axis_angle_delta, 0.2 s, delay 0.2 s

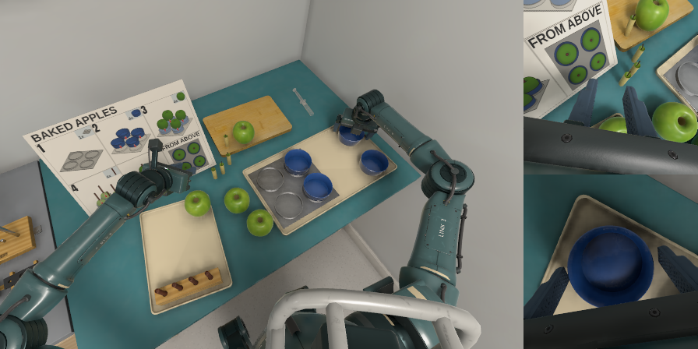R 597 -509 37, 21 -19 -96, -66 -75 1, 110. L 595 94 148, 54 -47 -70, -66 -75 0, 32. Base. Camera 161 54 774, 46 -21 -86, -39 -92 2

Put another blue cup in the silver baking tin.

right position: 0.0 0.0 0.0; rotation: -0.03 -0.10 -0.99 0.5; gripper: 8.6
left position: 0.0 0.0 0.0
base: 0.0 0.0 0.0
